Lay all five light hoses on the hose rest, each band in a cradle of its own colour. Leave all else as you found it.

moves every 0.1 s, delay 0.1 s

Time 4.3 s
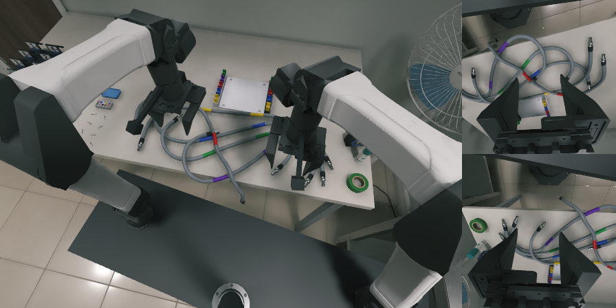C561 R530627313500600501405500533075 L459624341499600501406499534075

hold
R496502503501499500500 L499502506500504500500
R490504507502498501500 L498506516500509500500
R481508514504496502500 L496511531501519500500
R472512522506494502500 L494517547502528499500
R463515530508492503500 L493524562504538499500
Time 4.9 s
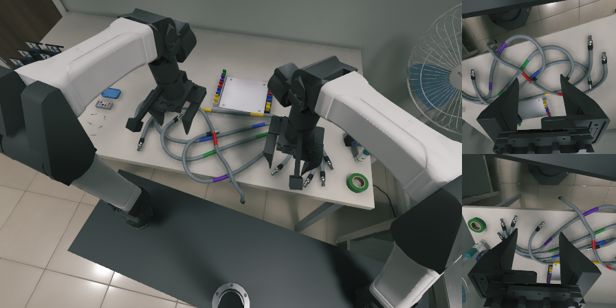C561 R528628313500600501405499531075 L458626343499600499408499538075

R458518536510490504493 L493529572504546498493
R456520538512489504500 L493532578505552498500
R456521538512488505486 L492533580505555498486
R456522538513487505500 L491532578505556498500
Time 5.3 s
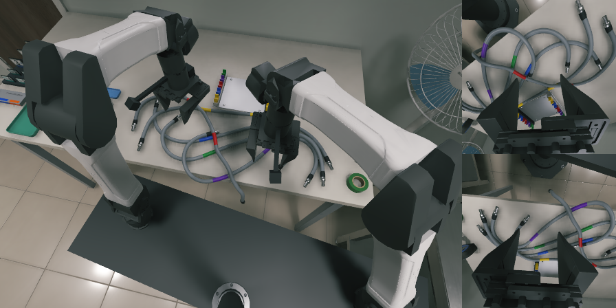C561 R517633322496600508403494523068 L456633361499600500425499566075

R456522537513487505492 L491532575505557498478
R458522536513487504500 L492532572505557498500
R459521536513487504497 L494532569505558498491
R462522535513487504500 L496532565504558498500
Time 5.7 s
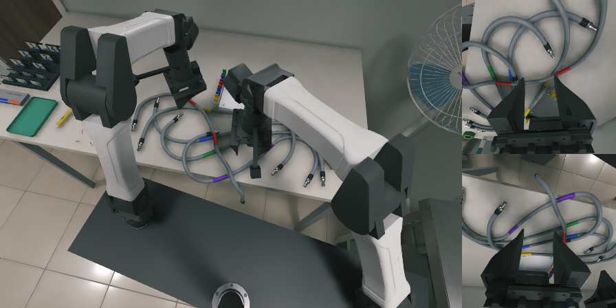C561 R504639331490598517401488511053 L452643381501600503464498593053

R463523534513487504500 L497533562504558498500
R467524532512488504500 L499532556504556498500
R470523530512488504500 L501531549504553498500
R475522526511489504500 L503529539504548498500
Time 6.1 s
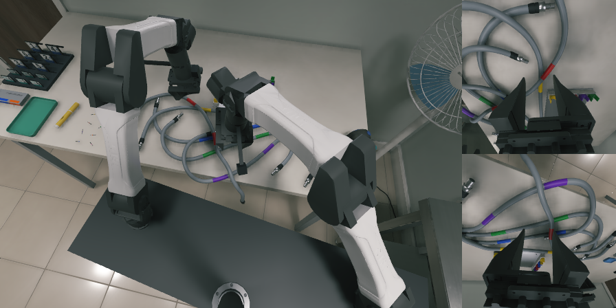C561 R493646340484595526401484498050 L450653398503600504512496599050

R481521521510491503500 L504527529503541498500
R485521517508493503500 L504524520502531498500
R489521514505495502500 L505522513501521498500
R492518511 L505518508500512499500
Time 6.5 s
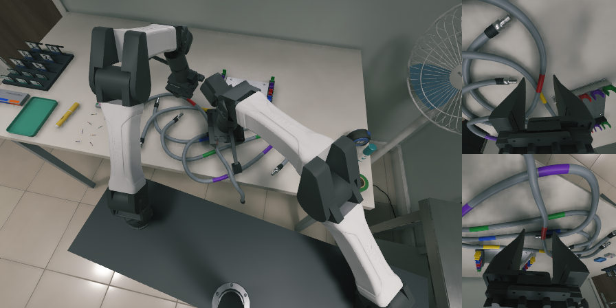C561 R487653345479593531402482489050 L449661407506600503549494587050

L504512505500507499500
hold
hold
R497502503501499500482 L503502503500502499482
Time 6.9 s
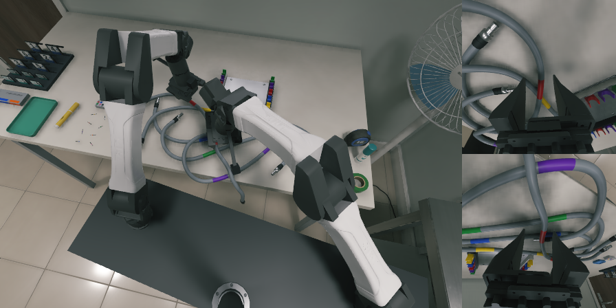C561 R486657347478592532403481487050 L450665408506600502557495582050

R491508504500503502500 L508505503
R485515505498507503500 L512510504
R485523506 L512518502498501500500
R487526507 L510524500496501500500
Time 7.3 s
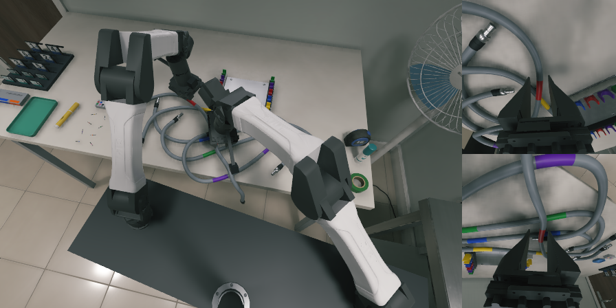C561 R484659348477591533403480487032 L451666409506600502558495581032

R493525505 L506525500496500500500
R496521504498503500490 L503522500496499500490
R498515502 L502516500
R499510501 L501510500
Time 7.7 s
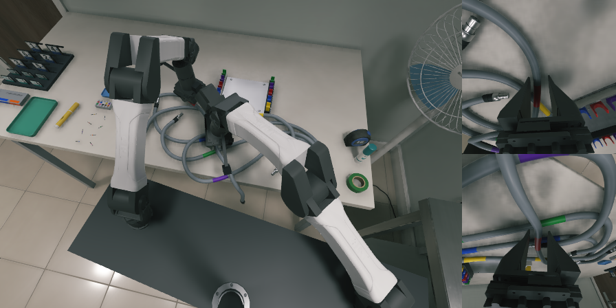C561 R480666351477591533403478492028 L453673409505600498559498581023

R500506500499501500487 L501506499499499499486
hold
R500503499
L503504502
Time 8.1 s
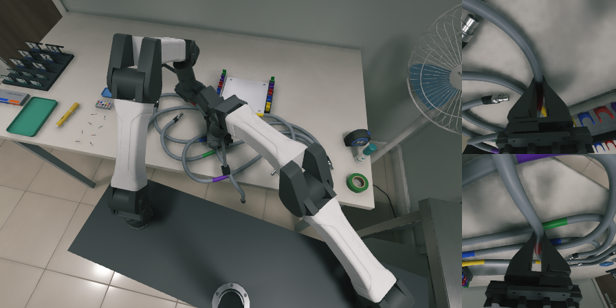C561 R480667351477591533403478492012 L453674409505600496558500581012

L503504502501500499495
R500503499499501500490
hold
hold
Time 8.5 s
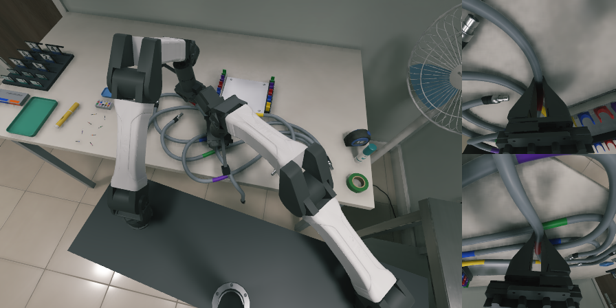C561 R480667351477591533403478492012 L453674409505600496559500581011

hold
hold
R507493498499500496500 L507494499501499498500
R516482498500499491500 L512484495501498498500
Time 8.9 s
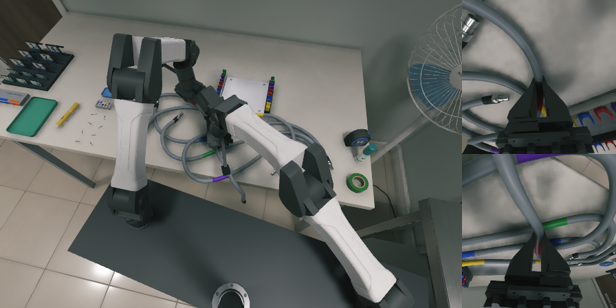C561 R480667351477591533403478492012 L453674409505600496559500581011

R531470495500496485500 L520472489502496497500
R546463492500492480500 L528463484502494497500
R558462488501488476500 L533462478502493497500
R565457488502485474500 L535466475501491497500
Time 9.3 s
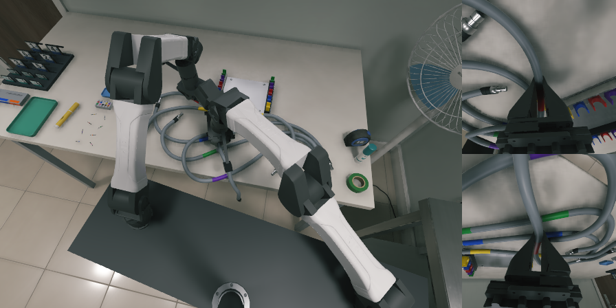C561 R484660352483592534402485491012 L457668407505600500558497581011

R568456491505482475500 L534470472500490497500
R567458496507481475500 L533473473500489498500
R565460500508480476500 L532475472500489498500
R561461506510479477500 L531475472501488498500
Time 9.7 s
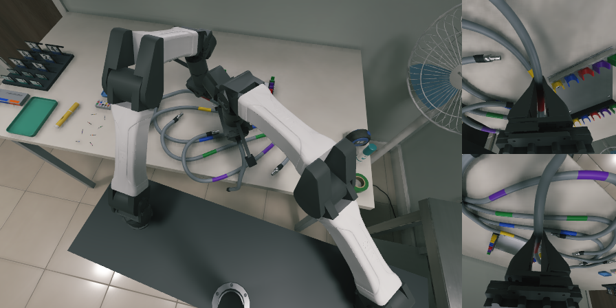C561 R503648347499594533403507478012 L468659401507600503554494584011

R558460512511478478500 L529474473501487498500
R555458517512477479500 L526473475501487498500
R548455524513477480500 L522471478501486499500
R543453531513476481500 L517470479501485499500
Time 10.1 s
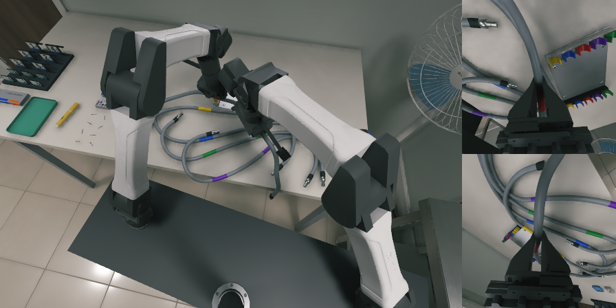C561 R520637346512591540411528463012 L478651394509599505547491588011

R535453537514475482500 L512468482501484500500
R529451542514475483500 L507468483501484500500
R521451546515474484500 L502468486501484500500
R514452550516474485500 L498469487501484499500
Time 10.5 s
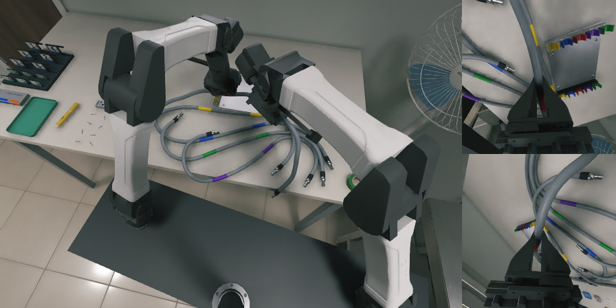C561 R532625353517584551426545450012 L483643390509599509536488592011

R507452553517474486500 L495470490501484499500
R501452555517474487500 L493471492501484500500
R497452556518474488500 L492471493501485500500
R494456556518474488500 L491471493501485500500
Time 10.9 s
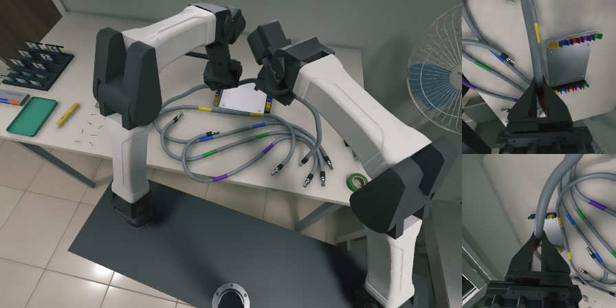C561 R537613365515575564444560443012 L482634388509599512523486596011

R493459554517473488500 L490470493501485500500
R491460554517473489500 L489470494501485499500
R488462556518472491500 L489471497501485499500
R485466558519472492500 L490473500501485500500
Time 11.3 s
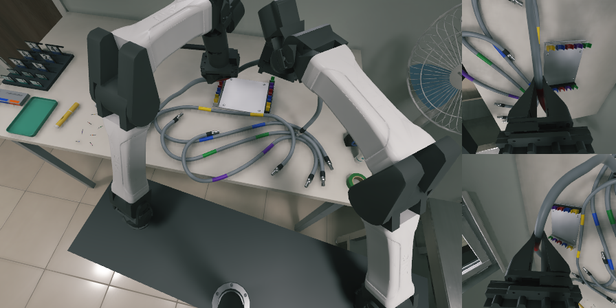C561 R539602379509563577463574443012 L480626387507599516511484598011

R484476562519473493500 L492479508501486500500
R484488566518473494500 L494489517501488501500
R487510562514477496500 L495506527501493501500
R491531552509481498500 L497521534501498501500
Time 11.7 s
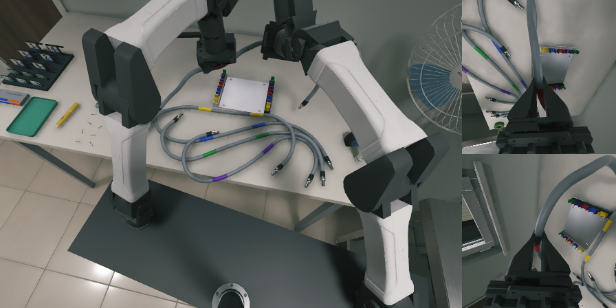C561 R538596395497551586480584449012 L478618390506598519498481598011

R495548537504486500500 L499535539502503501500
R498558526500489502500 L502543543504508500500
R499561520498492503500 L506546546506511499500
R500561518497494504500 L509546549507513499500
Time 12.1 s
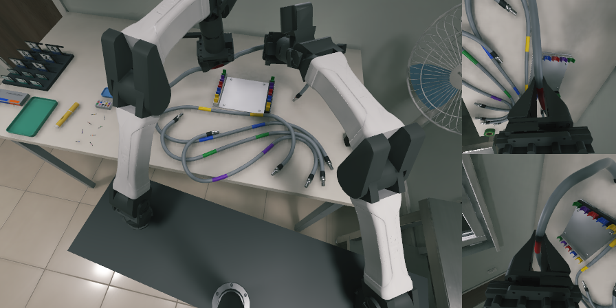C561 R539611406487551585488585448012 L476627398503598517496483598011

R500563517497495504500 L511547550507514498500
R500567515495496504500 L512548550507514498500
R499570513494497504500 L513548548507513497500
R499569511494499505500 L514548545506512497500
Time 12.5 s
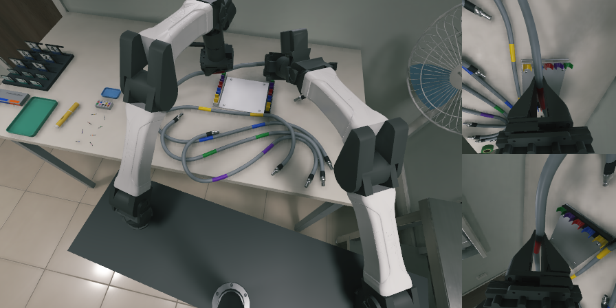C561 R542632410484556581488581442012 L476642410504598520505480598011

R498561508494500505500 L514546537505510497500
R497553506495501505500 L512542529
R495540504496501505500 L509534519503506498500
R494528503 L508525513
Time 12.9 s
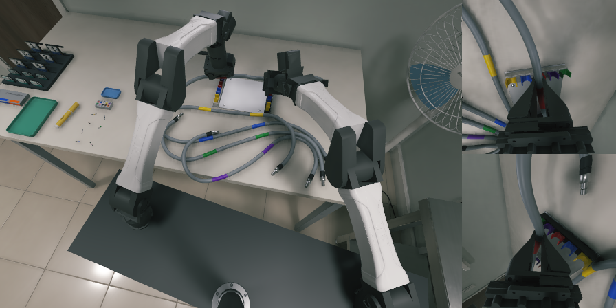C561 R543652413484562577487576436012 L479656420506598521513478597011

R494517501 L507515510
R495509501499499503500
hold
L506502505501502498500
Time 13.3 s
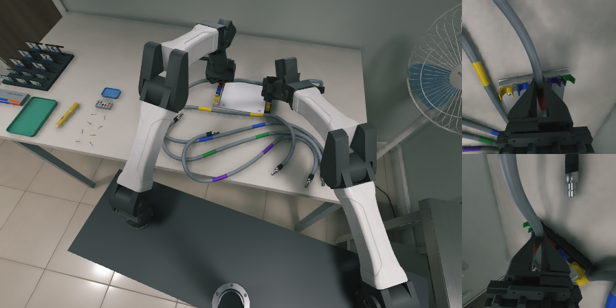C561 R543659413484564576485574434012 L479662422506597522515477596011

hold
hold
hold
hold
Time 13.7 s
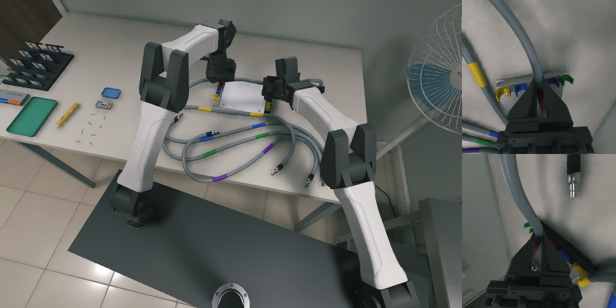C561 R543658413484563576485574435012 L479663423506597523515476596011

hold
hold
hold
hold
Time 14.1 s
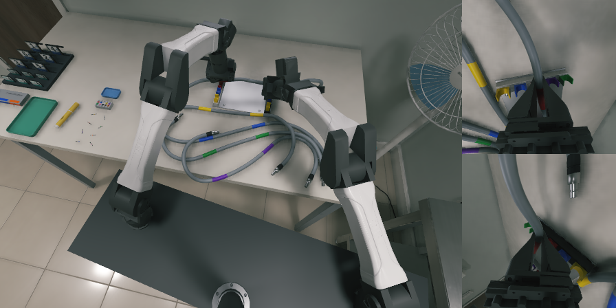C561 R543658413484563576485574435012 L479663423506597523515476596011

R494490498502497502500 L504492497500501498500
R495476497505496501500 L504481492500500498500
R495452496509494500500 L504466484500498497500
R495430500515492500500 L504453477500496496500
R494417503518490499500 L504449470499494496500
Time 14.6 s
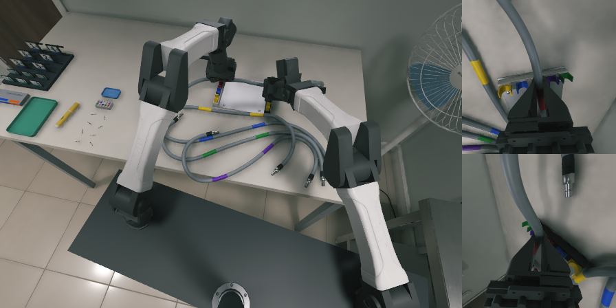C561 R544656411484564575486574434012 L480659422507597524515476596011

R492414504519488499500 L505449465499492496500
R490413503520487499500 L506452459498491495500
R487413501519485499500 L508453455498489495500
R484413500519483499500 L509454455499488495500
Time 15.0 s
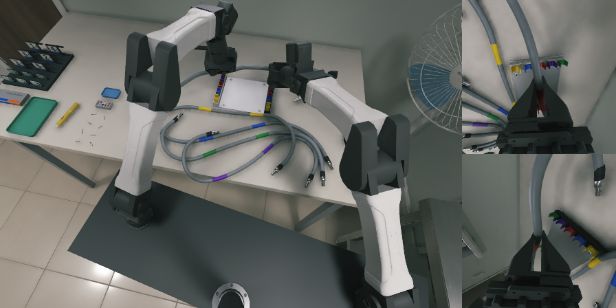C561 R545633411481552583491583445012 L480644413508597525510474596011

R483413501519482500500 L512454456499487495500
R483415506518479500500 L517456457500485495500
R485421512518477500500 L523459460500482495500
R490441526518475500500 L530473470500480495500
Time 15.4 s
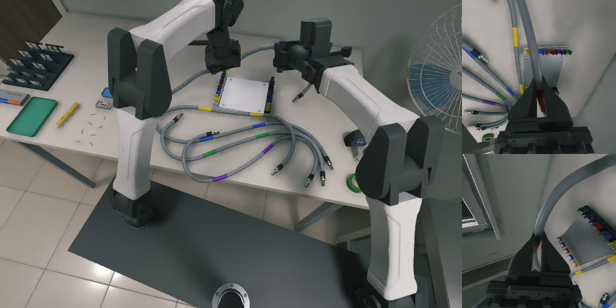C561 R544610411472538588496591459012 L483630401509596525500475597011

R495472536515475500500 L533490485501480495500
R500518536507481498500 L522512503500486496500
R503552527499489498500 L507532520500493497500
R502569511490498498500 L494540532501503497500
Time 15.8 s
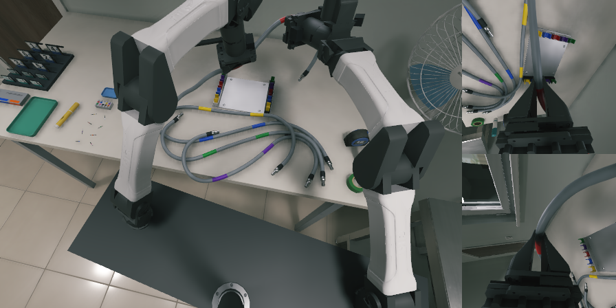C561 R545593421457520588500598478012 L492624394510596527484475596011

R501565499487506498500 L486541543502510496500
R499558490486511498500 L484538548503517495500
R500563485483516499500 L484534550504522494500
R499562481482519500500 L486532551504524493500
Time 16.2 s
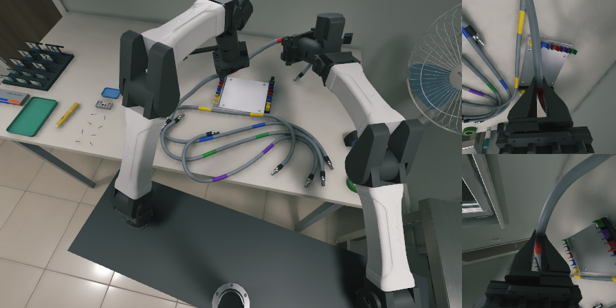C561 R546616423458533584503593464012 L487637402510597524485478596011

R497561479482520502500 L490531548504525493500
R495564478481520503500 L494533545503525493500
R494570479479519504500 L496535541503524494500
R496572481479516504500 L500537534503520495500
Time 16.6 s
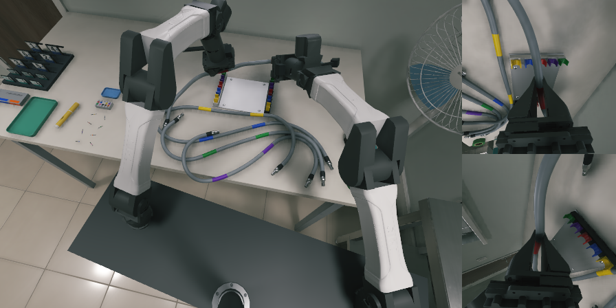C561 R544634418471548583496586449012 L480647416518596522501477597011

R498567483480512503500 L503537525502516496500
R501553486484509502500 L505532516
R501539490 L505523511501508498500
R501525493493504501500 L505514508501505498500
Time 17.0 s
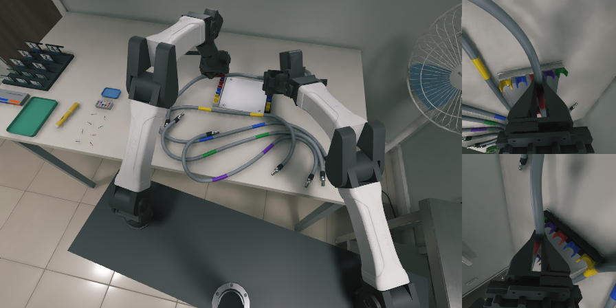C561 R542652414479561577486576436012 L478658423523595519514477596011

R502515495
hold
hold
hold
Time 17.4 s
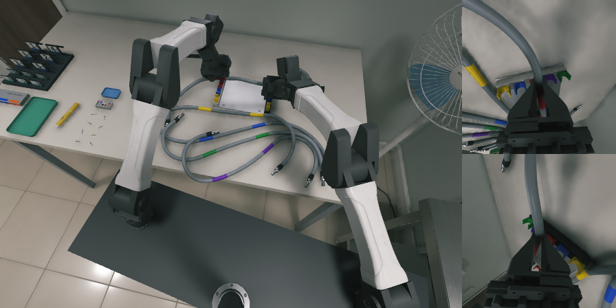C561 R542658412480565574484572432012 L478662424524595518517477596011

R500501493498501500500 L504506503
R500500489497501500500 L503512502499501499500
R500500488497501500500 L503517502
R500500494498501500500 L501519502498501500500
R500507498499502500500 L501517502
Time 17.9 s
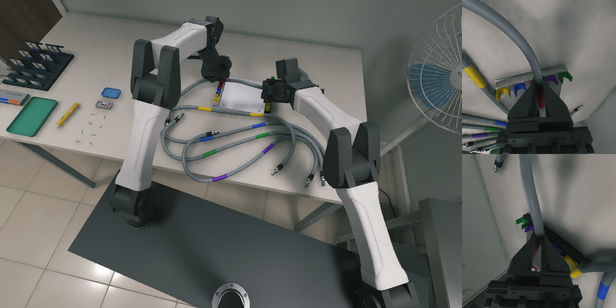C561 R542660409480567571484570430012 L479664424524595517517478596011

R500515501498502500500 L502516503499501500500
R501522500 L502517502499501500500
R501524499497502500500 L502517502499501500500
R501518498 L502514502
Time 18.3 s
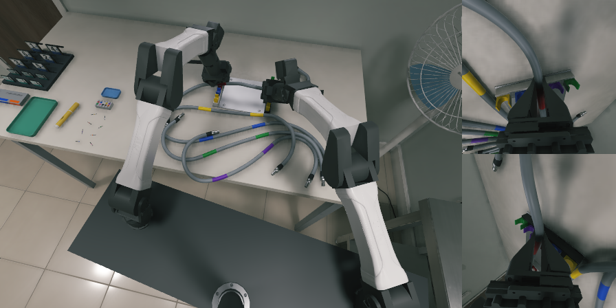C561 R542662410481568571484569430012 L479669424524596515517481597011

hold
R501507498498501500500
hold
hold
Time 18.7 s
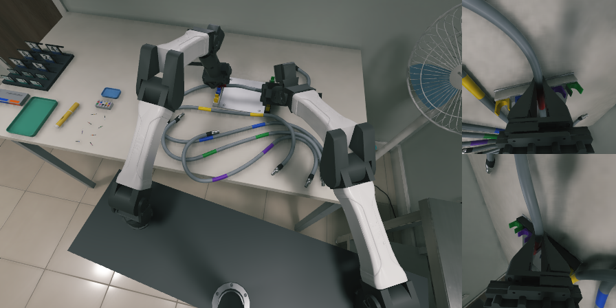C561 R542665410481568571483569429012 L479671424523596514517482597011

L500500500500500500500
R501506497
hold
hold
L500500500
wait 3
R501506497498500500527 L500501500500500500527
hold
R501505496
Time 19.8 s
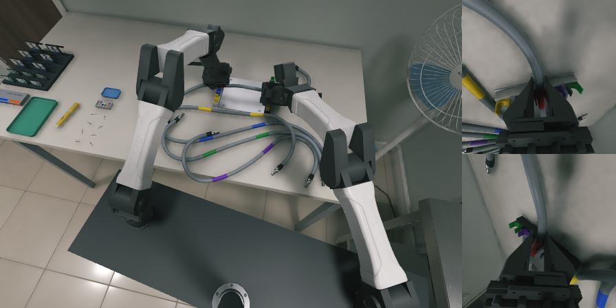C561 R542665410481568571483568429033 L479671425524596515517480597032

hold
hold
R501504492497500499500 L500500497
R502500488 L500497496499501500500
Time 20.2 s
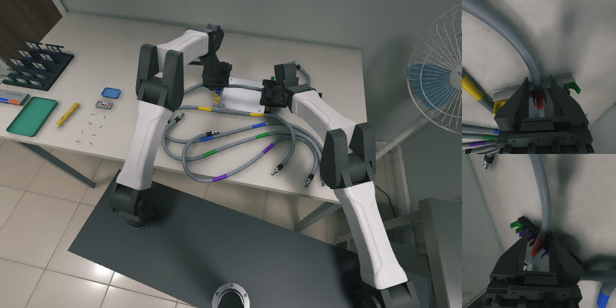C561 R542665410481568571483569430038 L479671425523596515517481597038

R501487484 L501485495
R497467483498500500506 L504468494500501499505
R492449484499500500500 L503455492499501500500
R489445482497498500506 L498451488498500502512
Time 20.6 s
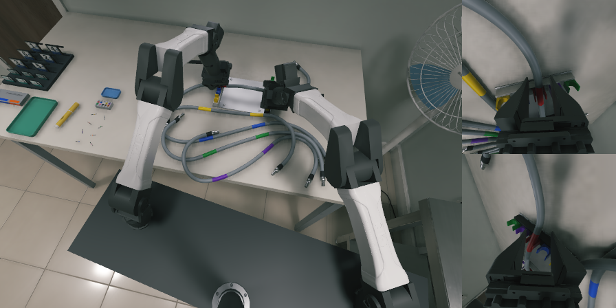C561 R542661406481570569484567428045 L479667424524596515518481597043

R482456475494497500500 L489459479496499504500
R473471467490496499500 L478471465494497506500
R463487459488496498500 L471487454492496508500
R457500455488496498500 L469497452493496508500
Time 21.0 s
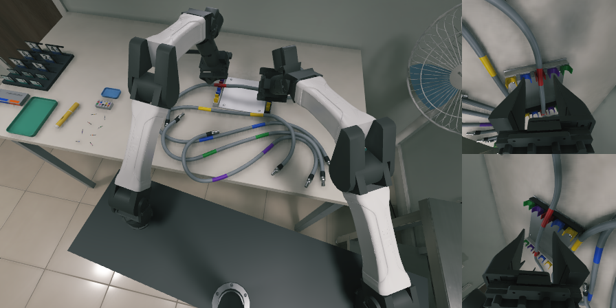C561 R535646401478570568486567427050 L477654419522597514518482597050

R456511454488496498500 L470505457496496507500
R458519455488497498500 L471512463498496507500
R462525463490497498500 L475519471499496506500
R469529474492498498500 L481523480501497505500
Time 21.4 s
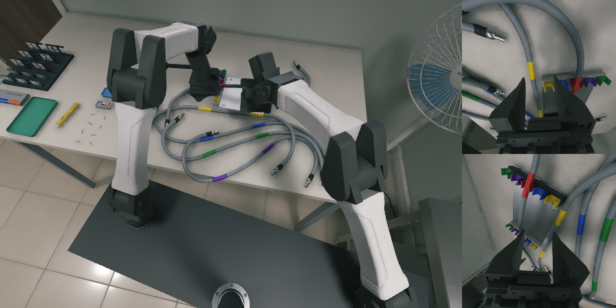C561 R520649389475577558493559419050 L468657403514599505516493598050

R479529486494499498500 L488524492502497504500
R489529496495500498500 L494521501502498503500
R496522500 L498514508
hold
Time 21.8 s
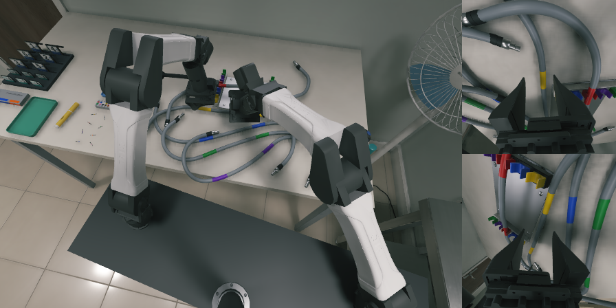C561 R512656384474580553496554416050 L464664397510600502515496599050

L500504507
hold
R503503499499501499478 L499502503501499501482
R506510500498503500500 L498503503
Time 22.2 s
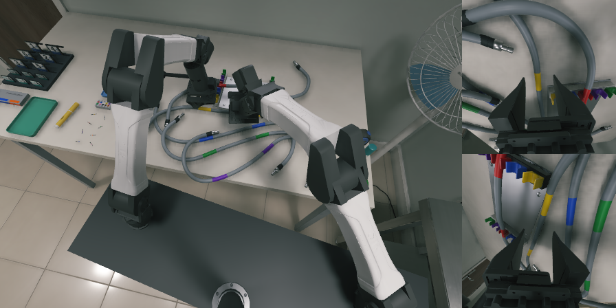C561 R512658385474581553496554416049 L464666399510599504515495599050

R511520501497506501500 L496506504500501501500
R513528503496508502500 L495508504500502501500
R511530506495510503500 L495509504499504501500
R505527509497509503500 L497513503499504502500
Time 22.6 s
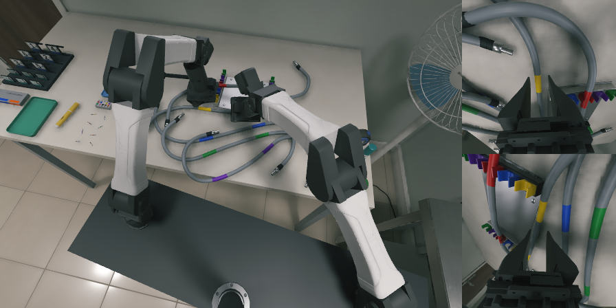C561 R515663385476583551493551414028 L463667399509600503515495599032

R500523511 L499519503498504502500
R499521509 L500522502497503502500
R499519507499503500494 L500522503497502502490
R500517503498502500500 L500517503
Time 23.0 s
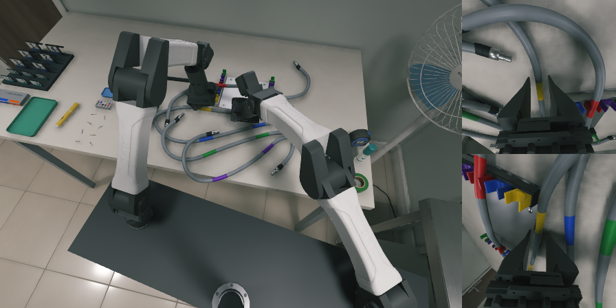C561 R514669389476582553486551415025 L463672399508600500517499598032

R501513500 L500511502
R501512499498501500486 L500508502500501501486
hold
R501510498 L502507506502501500495
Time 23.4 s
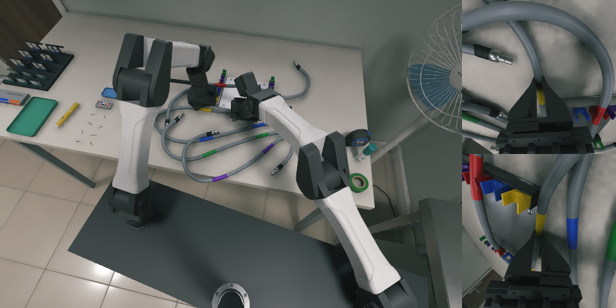C561 R514671391477582553485551415012 L463674398506600497518502598012

hold
hold
R501509497498500500490
L502506507502501499500
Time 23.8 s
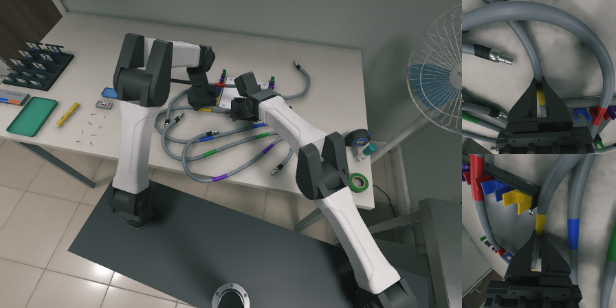C561 R514671391477582553485551415012 L463674398506600496518503598011

hold
hold
R502503496 L504500506
R503493496499500501500 L507490504503501499500
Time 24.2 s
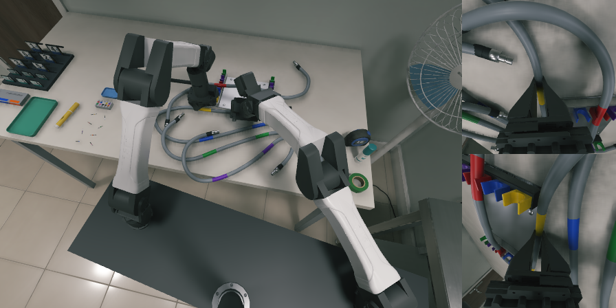C561 R514671391477581553485551415012 L463674398506600496518503598011

R506480494500500502500 L512477502504501498500
R511465492502500503500 L518461499505500498500
R517452494504500504500 L526451497505500497500
R521444500507500506500 L532449496
